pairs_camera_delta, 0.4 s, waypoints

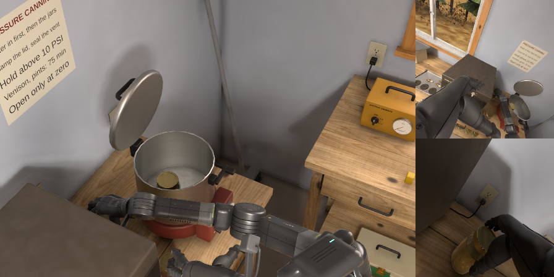R -329 268 1731, -25 59 77, -86 -51 11, 96, tips 15 -9 124, 21 103 125, 4 103 125, -13 104 122, -28 102 103. L -4 216 1025, 3 -23 97, 99 -11 -6, 96, tips 15 12 123, 21 -106 124, 4 -106 125, -13 -107 122, -28 -104 102. Camera 1518, -1 -71 -71

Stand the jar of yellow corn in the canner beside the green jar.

R: position x=+0 y=-1 z=+0 rotation rx=+0.1 ry=-0.1 rz=+0.1 grip=-9 thumb thumb_x=+0 thumb_y=+6 thumb_z=+0 index index_x=+0 index_y=-6 index_z=+0 middle middle_x=+0 middle_y=-5 middle_z=+0 ring ring_x=+0 ring_y=-5 ring_z=+0 little little_x=+0 little_y=-1 little_z=+1 | L: position x=+0 y=+0 z=+0 rotation rx=+0.0 ry=+0.0 rz=+0.1
